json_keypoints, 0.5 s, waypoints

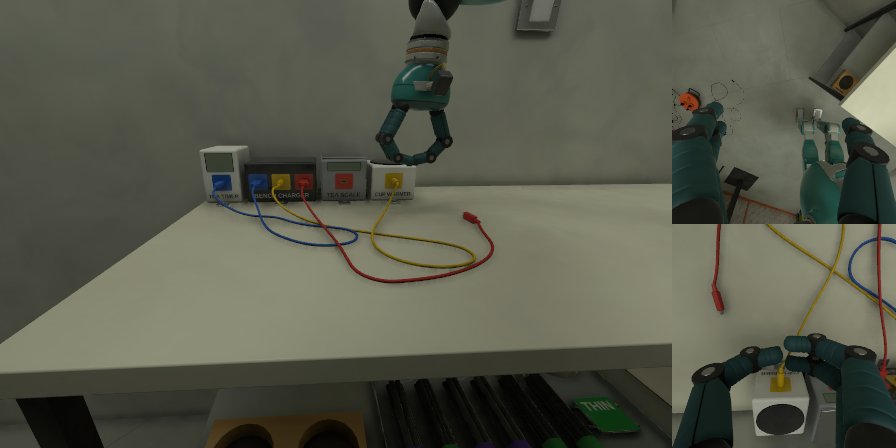R 491 -422 86, 3 6 -100, 44 90 6, 1, tips 0 -10 128, 12 8 129, -12 8 129. L 521 314 336, 0 0 -100, 0 -100 0, 126, tips 0 75 145, 12 -74 147, -12 -74 147. Base. Head -34 20. Camera 168 -53 154, 78 -53 -34, -56 -83 0
{"right": {"points": [487.2, -428.8, 205.3, 486.2, -431.4, 84.9, 495.3, -412.9, 86.2], "thumb": [0.0, -9.8, 128.1], "index": [11.5, 8.0, 129.4], "middle": [-11.5, 8.0, 129.5]}, "left": {"points": [520.9, 314.4, 456.1, 520.9, 241.2, 336.2, 520.9, 387.3, 336.0], "thumb": [0.0, 75.1, 145.4], "index": [11.5, -74.1, 146.5], "middle": [-11.5, -74.1, 146.5]}, "base": [0.0, 0.0, 0.000], "head": [-0.600, 0.343]}

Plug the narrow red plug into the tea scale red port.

{"right": {"points": [431.4, -501.9, 169.0, 430.7, -503.6, 48.4, 441.3, -482.0, 50.4], "thumb": [0.0, -11.2, 129.8], "index": [11.5, 10.1, 130.5], "middle": [-11.5, 10.1, 130.6]}, "left": {"points": [521.0, 314.3, 456.1, 521.0, 241.2, 336.1, 521.0, 387.3, 336.1]}, "base": [0.2, -0.1, 0.000]}
